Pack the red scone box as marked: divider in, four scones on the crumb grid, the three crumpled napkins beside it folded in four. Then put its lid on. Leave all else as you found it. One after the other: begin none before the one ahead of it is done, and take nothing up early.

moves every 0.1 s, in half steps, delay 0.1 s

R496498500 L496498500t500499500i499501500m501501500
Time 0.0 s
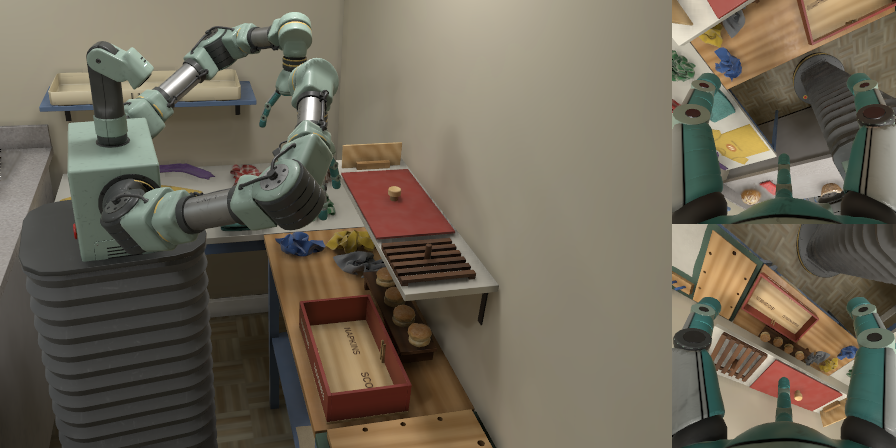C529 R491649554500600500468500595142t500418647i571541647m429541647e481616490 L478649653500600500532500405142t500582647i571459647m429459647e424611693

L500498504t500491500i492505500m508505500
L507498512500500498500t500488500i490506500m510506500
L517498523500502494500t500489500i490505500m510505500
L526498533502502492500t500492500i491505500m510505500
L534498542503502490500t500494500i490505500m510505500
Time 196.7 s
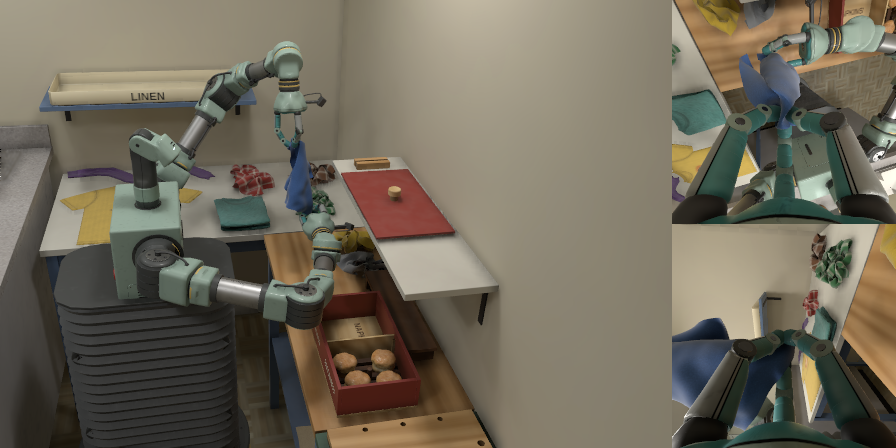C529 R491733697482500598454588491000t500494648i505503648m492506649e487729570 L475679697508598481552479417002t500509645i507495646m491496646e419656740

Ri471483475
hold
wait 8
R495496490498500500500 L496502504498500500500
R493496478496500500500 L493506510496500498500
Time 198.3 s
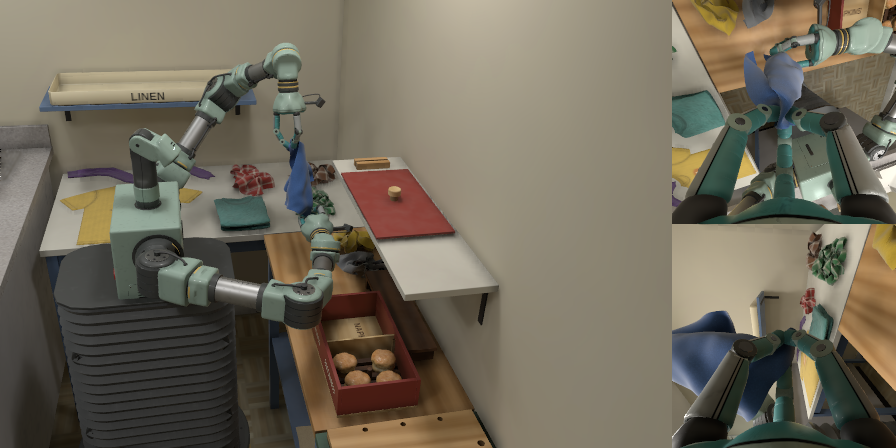C529 R490733690482505598454588487000t500494648i505503648m492506649e485723563 L474681701509597476553475419002t500509645i507495646m491496646e417661747

R484482431482500495500e477420441 L486528535484498497500
R484480431482500497500e473416447 L486530535482498497500
R482476433482500497500 L486534533482498497500
R482470435480500497500 L488534531482498497500
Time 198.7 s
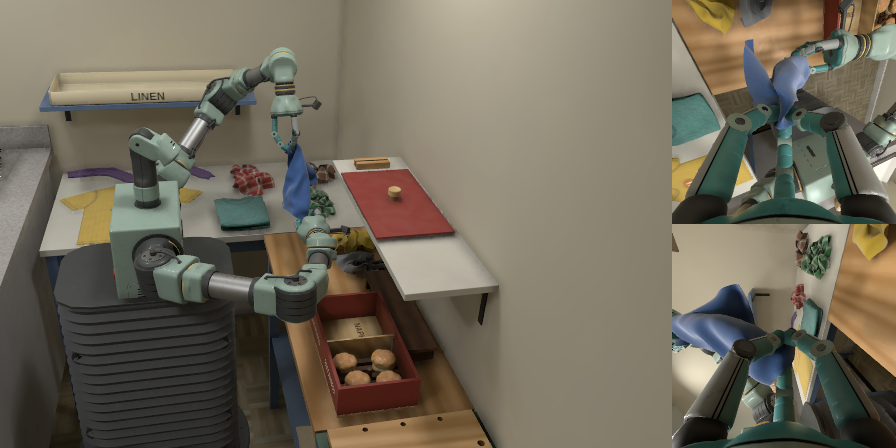C529 R488731680483514598456587480000t500494648i505503648m492506649e482713555 L473686706511594469553468422002t500509645i507495646m491496646e415666755

R484464437478498495500 L490536527482498497500
R485460441476498495500 L491540523480498497500
R487454447474498495500 L493542516478498495500
R485450453472500494500 L494542508478496495500
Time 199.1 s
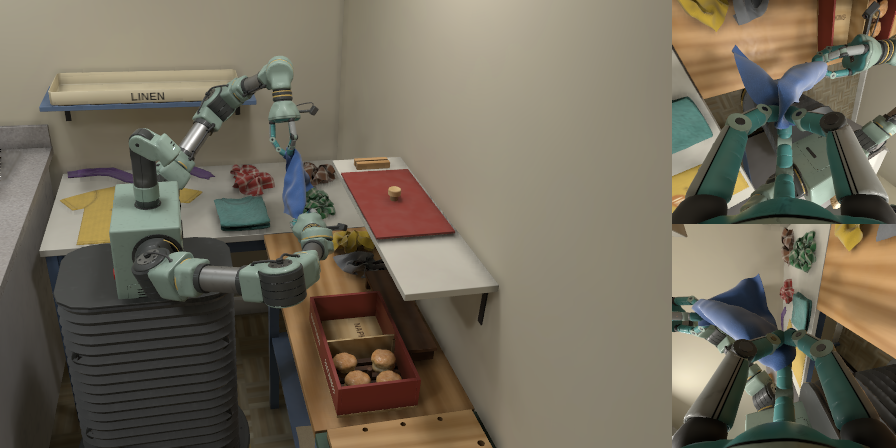C529 R485725668483528594458585467000t500494648i505503648m492506649e473692546 L471693711513589457554457427002t500509645i507495646m491496646e411679767

R488446463470500494500 L496542504478498495500
R490442471468500494500 L498542500478498497500
R493436476468500494500 L498544496478500497500
R493430480468500494500 L500546494478500497500
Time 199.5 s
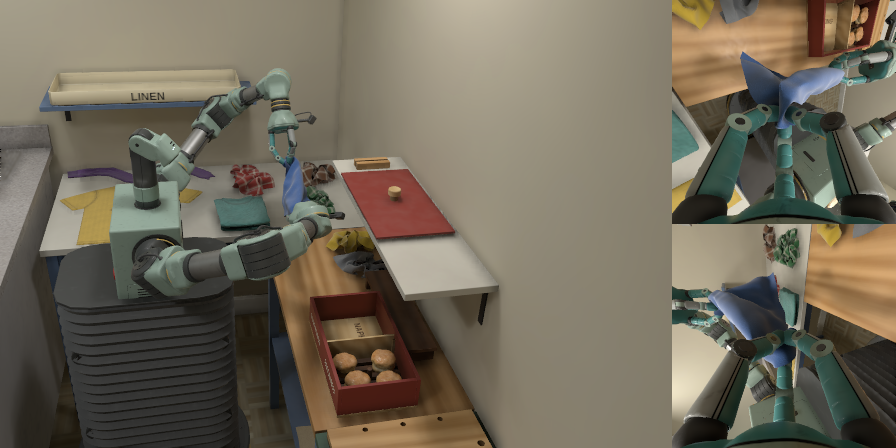C529 R483718662484543589460580455000t500494648i505503648m492506649e465678546 L471700712516583447553448434002t500509645i507495646m491496646e409686772

R493426482468500494500 L500546492478500495500
R493424486470500494500 L501544490480498497500
R495426490470500494500e462440544 L503542486480498497500
R496428494470498494500e475454548 L505542484480500497500
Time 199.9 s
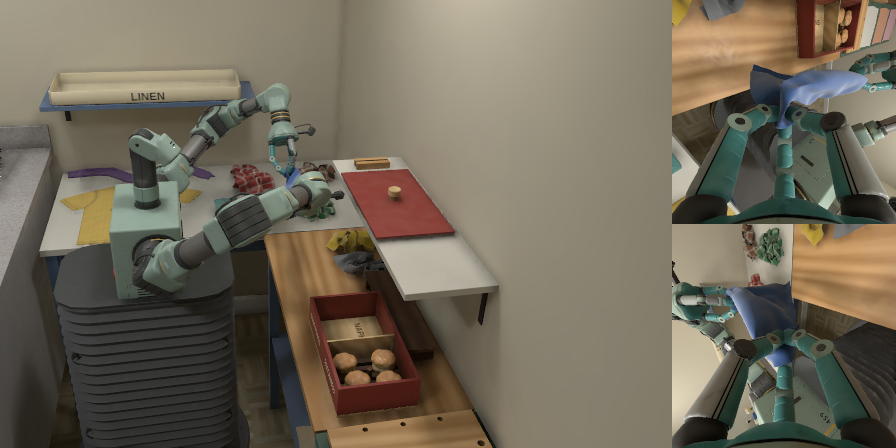C529 R483707659486559579463571440000t500494648i505503648m492506649e455661552 L471708710517575437553439441002t500509645i507495646m491496646e406696776

R498432500468498494500e483462553 L505542480480500497500
R498434506468500494500e488462563 L505542478480500497500
R497438512468500494500e492466571 L505540476482500497500
R495440516468500494500e494470576 L507538476484500497500
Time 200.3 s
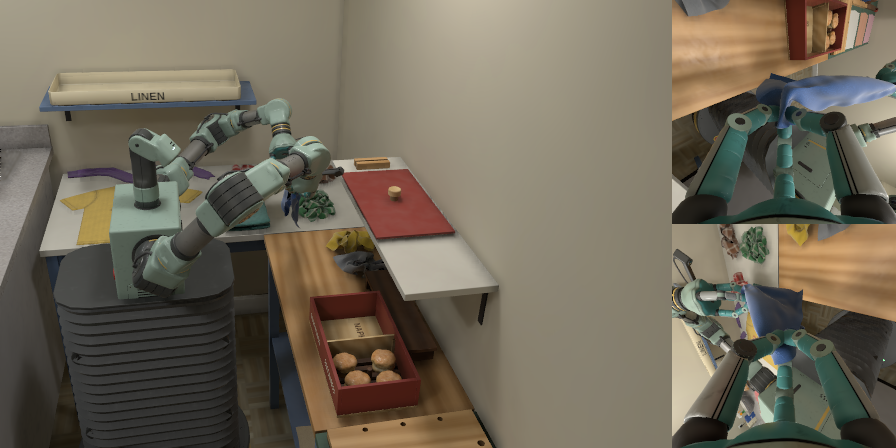C529 R483695658488574567466560428000t500494648i505503648m493506649e450653560 L473715707518567428552432449002t500509645i507495646m491496646e405704779

R495446518470500494500e500478578 L507534476486500497500
R497454520474500495500e504484576 L507528476486498497500
R499464518480500497500e504490564 L505522480
R499474514486500497500 L503514484492500498500
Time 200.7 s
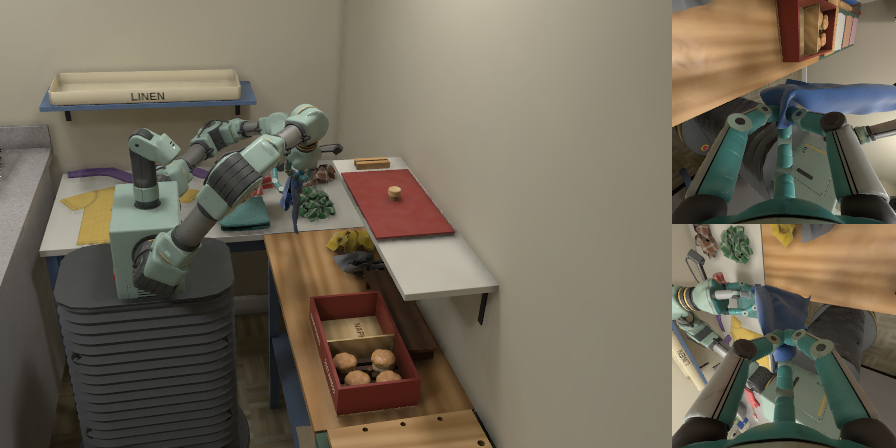C529 R482686661491585552467547418000t500494648i505503648m493506649e449649572 L474722703519560422551426456002t500509645i507495646m491496646e404710780

R498484506492500498500 L501508490
hold
hold
hold
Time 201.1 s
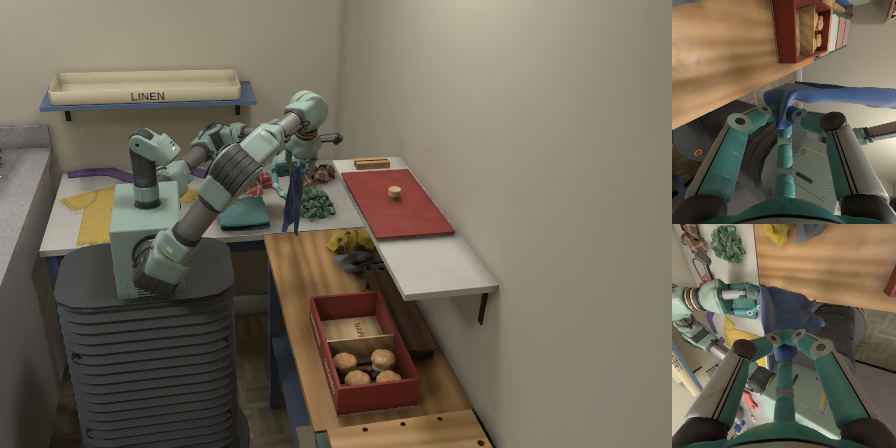C529 R482683663491588546468541415000t500494648i505503648m493506649e449647579 L475724701520557420551424459002t500509645i507495646m491496646e404712781

hold
hold
hold
R498498496 L498496496
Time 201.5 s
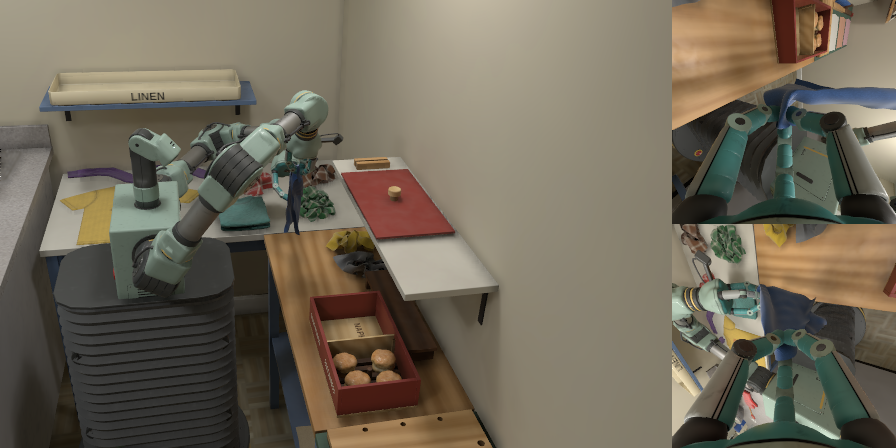C529 R482683663491588546468541415000t500494648i505503648m493506649e449647579 L475724701520557420551424458002t500509645i507495646m491496646e404712781

L496496494
R500498494
hold
hold
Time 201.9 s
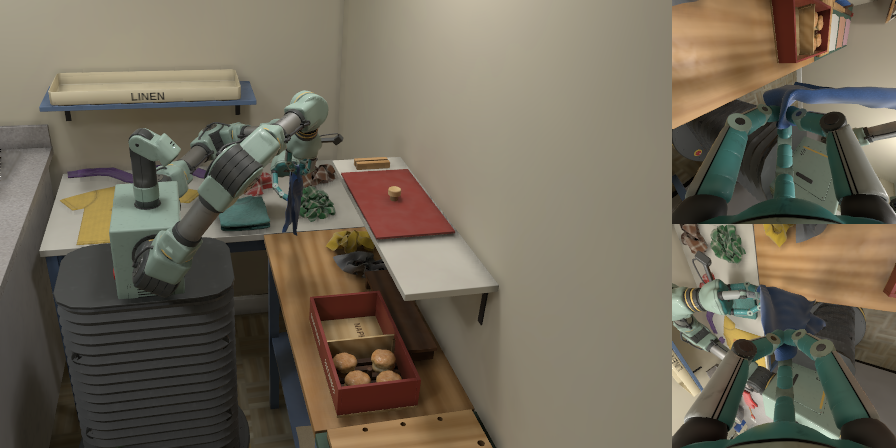C529 R483683663491588546468541415000t500494648i505503648m493506649e449647578 L474724701520557420551424458002t500509645i507495646m491496646e404712781

hold
R498498498
hold
hold
hold
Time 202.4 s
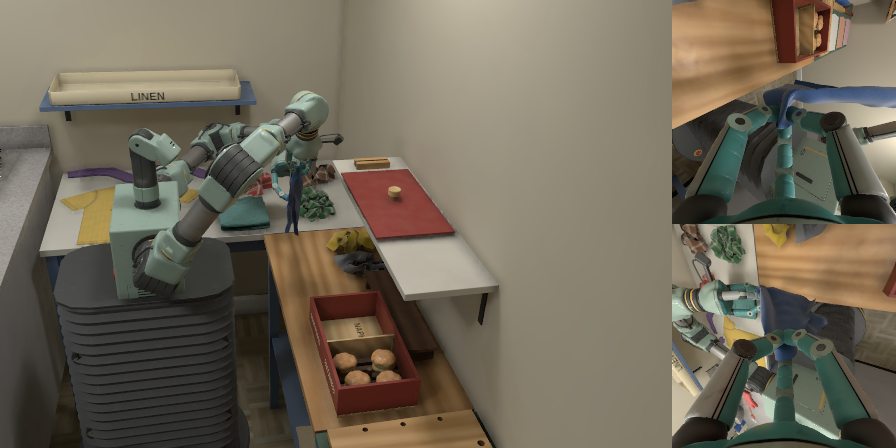C529 R483683663491588546468541415000t500494648i505503648m493506649e449647578 L474724701520557420551424458002t500509645i507495646m491496646e404712781

hold
hold
hold
hold
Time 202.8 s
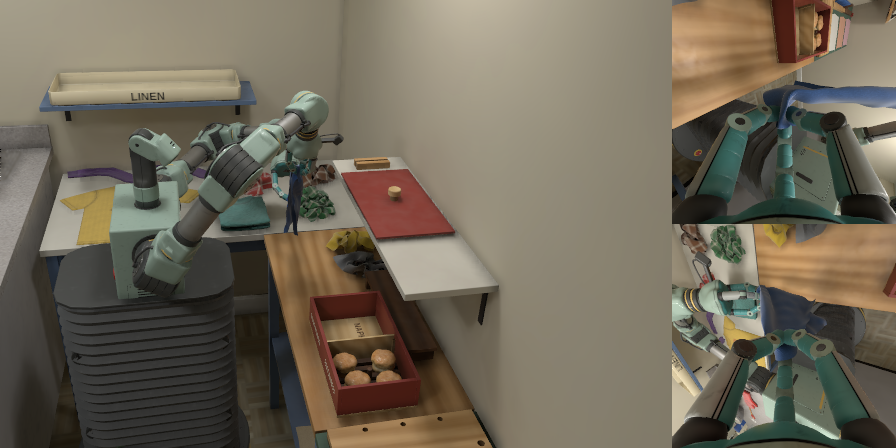C529 R483683663491588546468541415000t500494648i505503648m493506649e449647578 L474724701520557420551424458002t500509645i507495646m491496646e404712781

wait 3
Li471518475m529516476
Lt500487491i479513483m521511483
Lt500505498i499501495m502500495
Lt500519501i516491500m485491500
Lt500522503i520489501m482488502
Lt500519503i520488503m481488503
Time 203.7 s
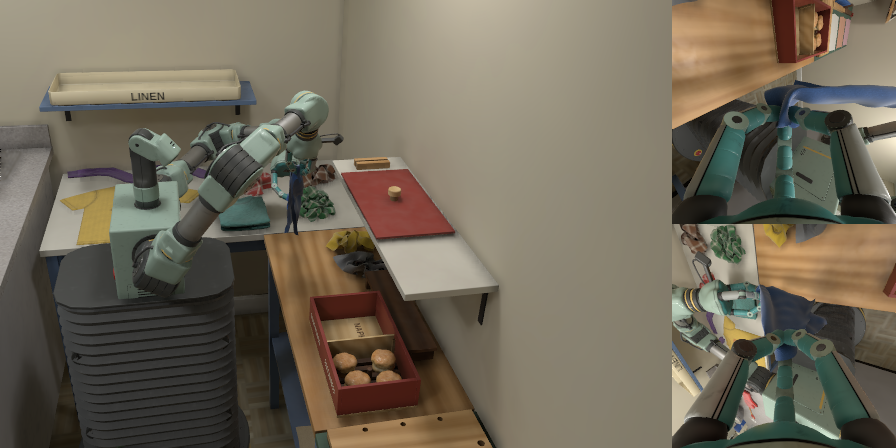C529 R483683663491588546468541415000t500494648i505503648m493506649e449647578 L474724701520557420551424458018t500519645i513492644m486492644e404712781

Lt500507501i510494501m491494501
Li502498500m497499500
Lt500499500m501501500
Li499501500
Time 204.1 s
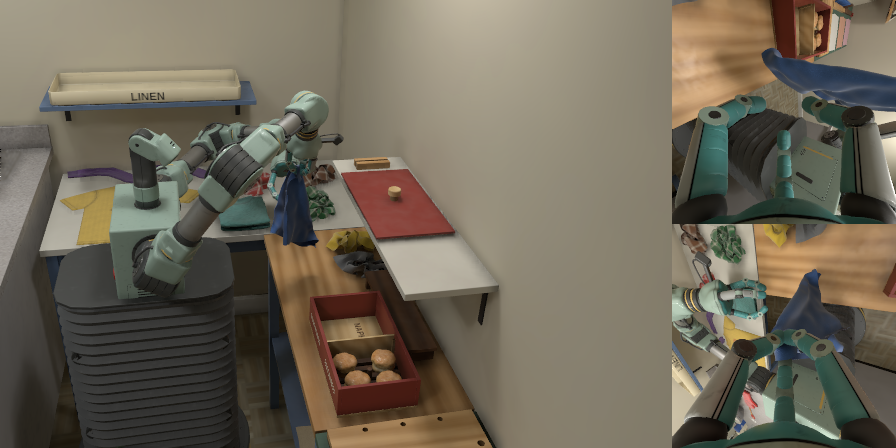C529 R483683663491588546468541415000t500494648i505503648m493506649e449647578 L474724701520557420551424458047t500531647i527484646m473484646e404712781

hold
hold
hold
hold
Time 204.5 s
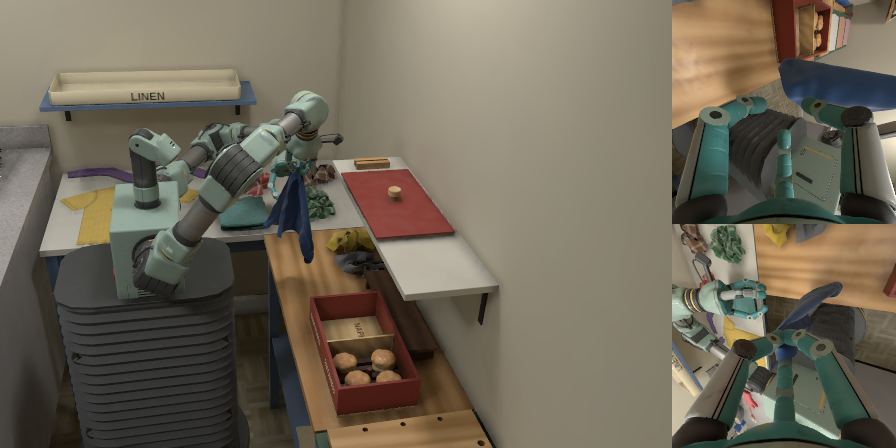C529 R483683663491588546468541415000t500494648i505503648m493506649e449647578 L474724701520557420551424458045t500531647i527485646m474485646e404712781

hold
hold
hold
L498496500500498500500
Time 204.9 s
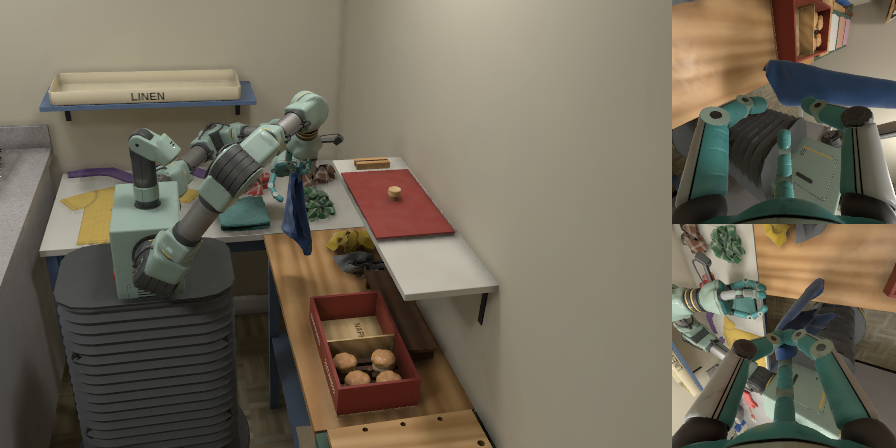C529 R483683663491588546468541415000t500494648i505503648m493506649e449647578 L474724701520557420551424458045t500531647i526485646m474485646e404712781

L496496504498498500500
L495494510494498500500
L493494516490498503500
L493492522490496503500
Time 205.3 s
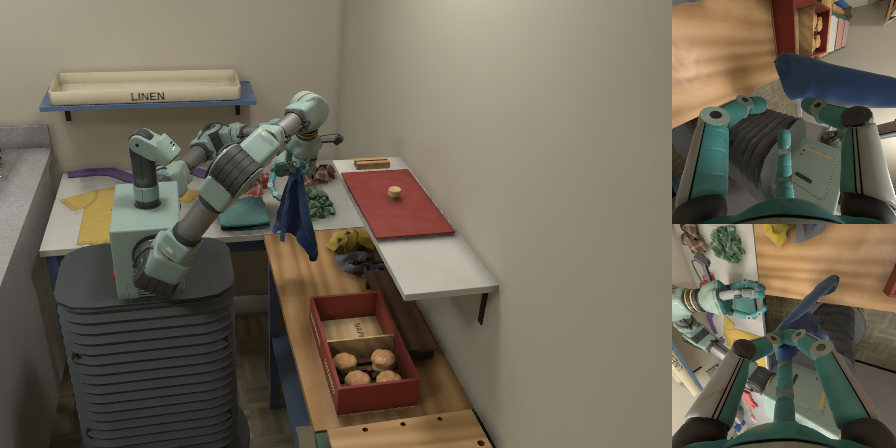C529 R483683663491588546468541415000t500494648i505503648m493506649e449647578 L474723702520555419551424461045t500531647i526485646m474485646e403713781

L493492524490496503500
L493494518492498500500
L495496512492498500500
R498498496
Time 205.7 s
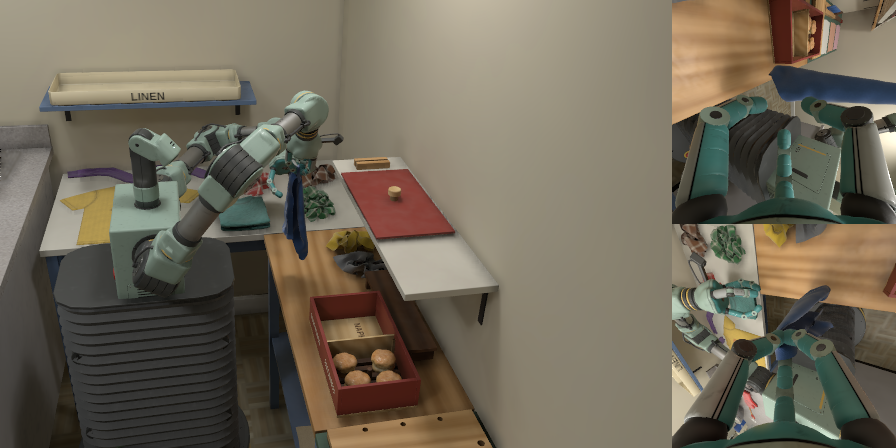C529 R483683663491588546468541415000t500494648i505503648m493506649e449647578 L473723706521551417553422466045t500531647i526485646m474485646e399715782

hold
hold
hold
hold
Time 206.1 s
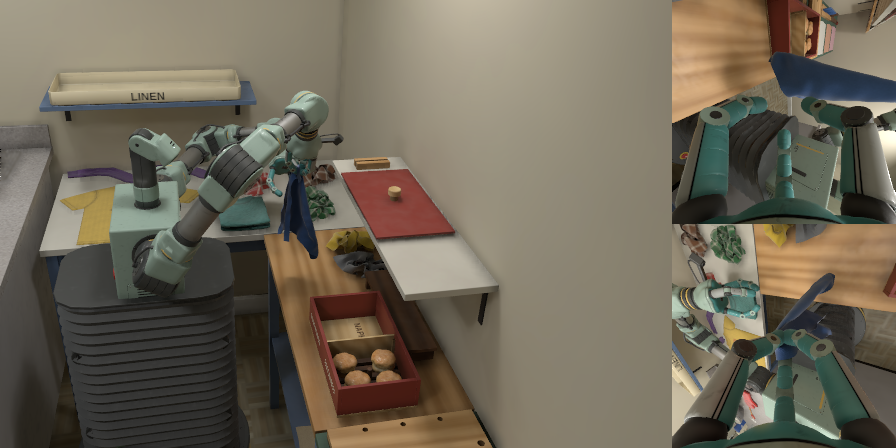C529 R483684663491588546468541415000t500494648i505503648m493506649e449647578 L473722707522550416553422468045t500531647i526485646m474485646e399715783

hold
hold
hold
hold
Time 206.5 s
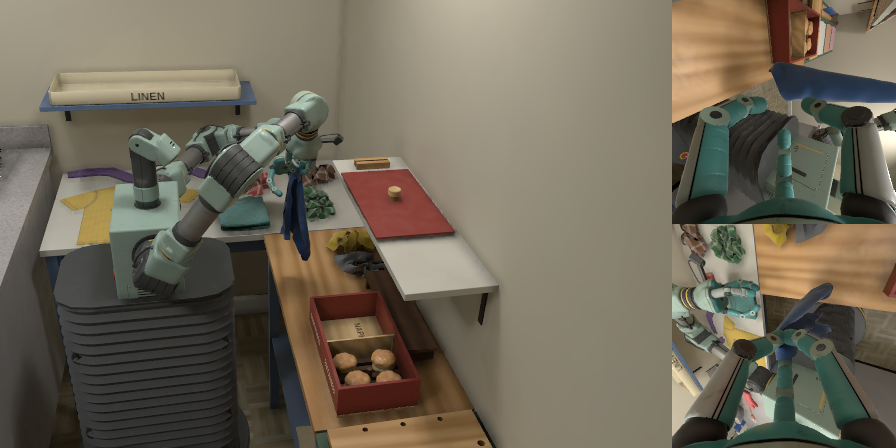C529 R483683663491588546468541415000t500494648i505503648m493506649e449647578 L473723707522550416553422468045t500531647i526485646m474485646e399715783

hold
hold
hold
hold
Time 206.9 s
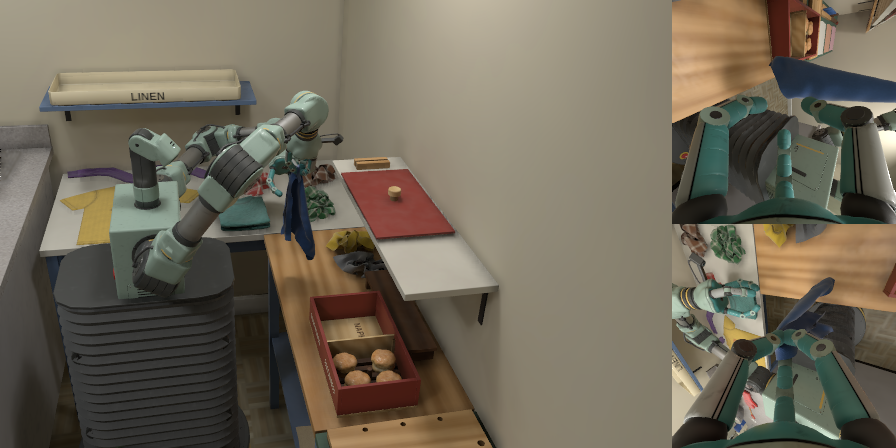C529 R483683663491588546468541415000t500494648i505503648m493506649e449647578 L473723707522550416553422468045t500531647i526485646m474485646e399715783

hold
hold
hold
hold
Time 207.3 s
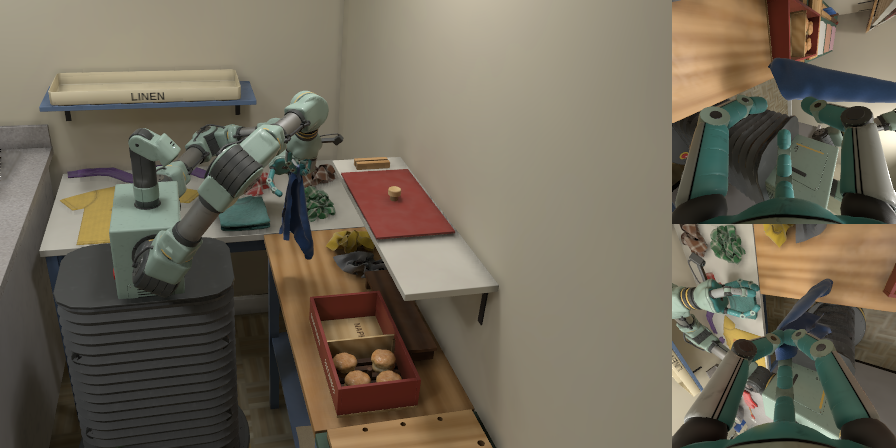C529 R483683663491588546468541415000t500494648i505503648m493506649e449647578 L473723707522550416553422468045t500531647i526485646m474485646e399715783

hold
hold
hold
hold
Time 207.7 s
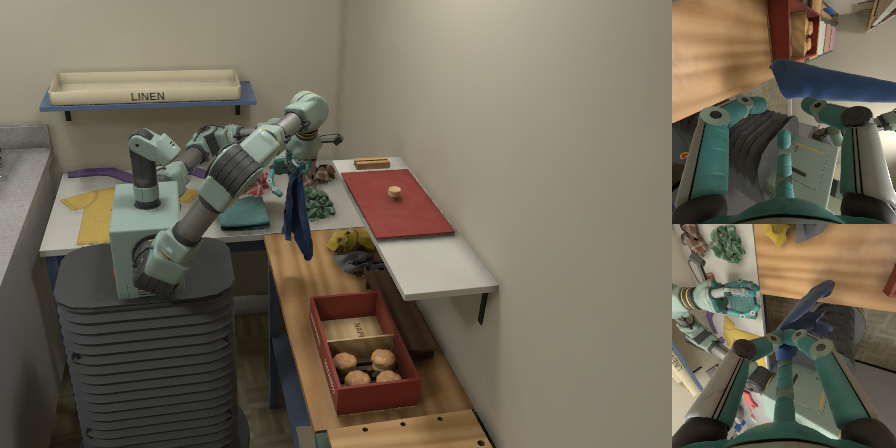C529 R483684663491588546468541415000t500494648i505503648m493506649e449647578 L473723707522550416553422468045t500531647i526485646m474485646e399715783

hold
hold
hold
hold
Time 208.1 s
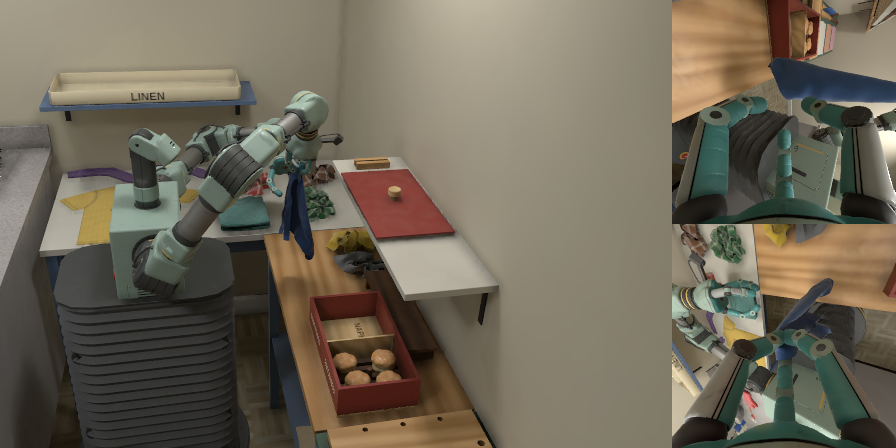C529 R483684663491588546468541415000t500494648i505503648m493506649e449647578 L473723707522550416553422468045t500531647i526485646m474485646e399715783

hold
hold
hold
hold
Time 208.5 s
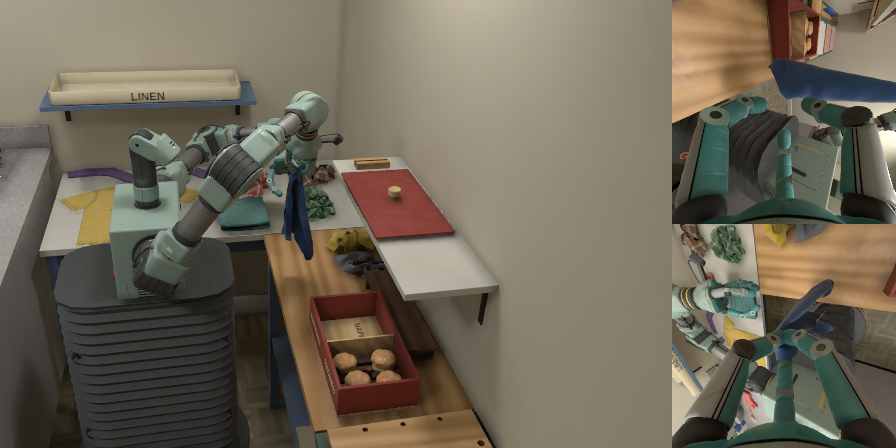C529 R483684663491588546468541415000t500494648i505503648m493506649e449647578 L473723707522550416553422468045t500531647i526485646m474485646e399715783

hold
hold
hold
hold
hold
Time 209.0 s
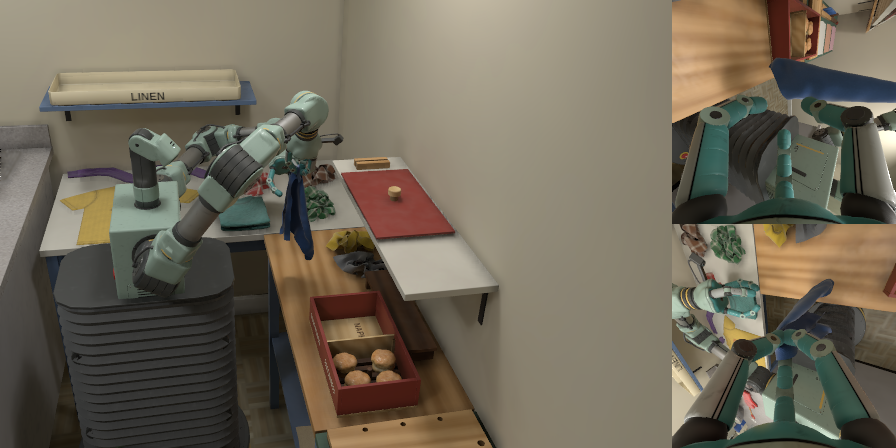C529 R483684663491588546468541415000t500494648i505503648m493506649e449647578 L473723707522550416553422468045t500531647i526485646m474485646e399715783

hold
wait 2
R498498496498508502500 L498496496
R498498496498514506500 L496496496500498500500
R498498498497526512500e504502506 L494494496498496500500
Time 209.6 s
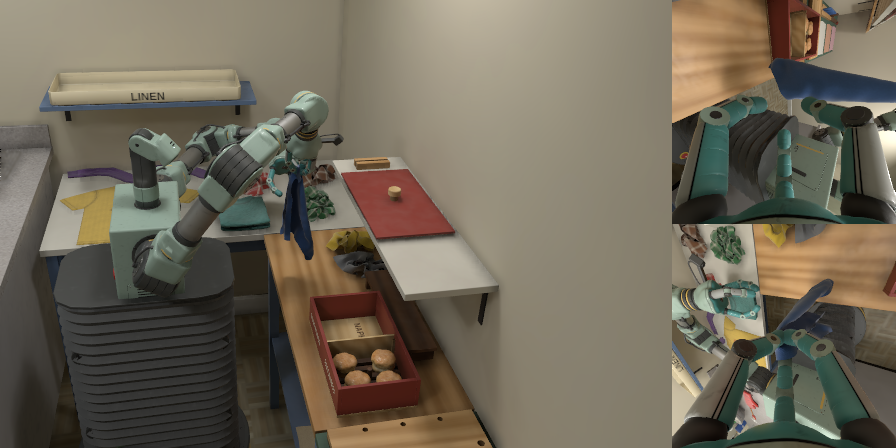C529 R483684663492588546464540416000t500494648i505503648m493506649e449647578 L473722707522550416553422468045t500531647i526485646m474485646e399715783

R498498498497534518500 L494494496498492500500
R498498498495542522500 L494494494496492500500
R498498496495546524500e500500508 L494496494498490500500
R498496496495548524500e506504506 L492496494496490500500
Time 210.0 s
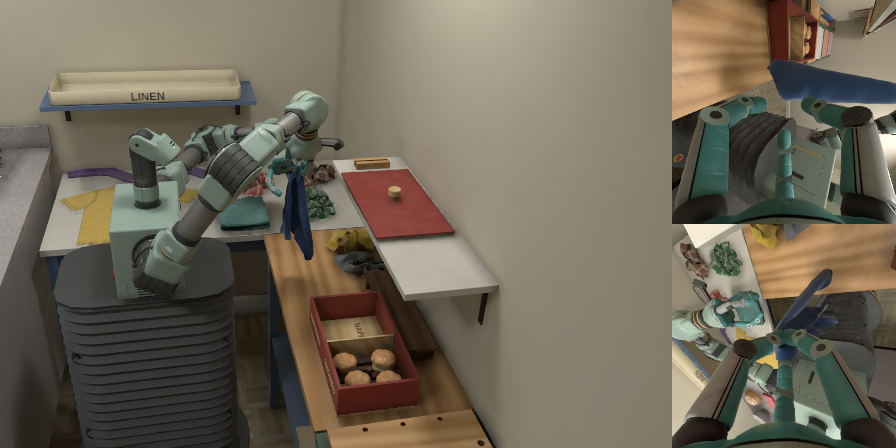C529 R483684663492589546442533426000t500494648i505503648m493506649e448647579 L472722706526548416555421472045t500531647i526485646m474485646e396715783

R496496496495550524500 L492494494496490500500
R498496498493550524500 L492494492496490500500
R498498498493550524500e504502508 L492494492498490500500
R498498498493550524500 L492494494498490498500
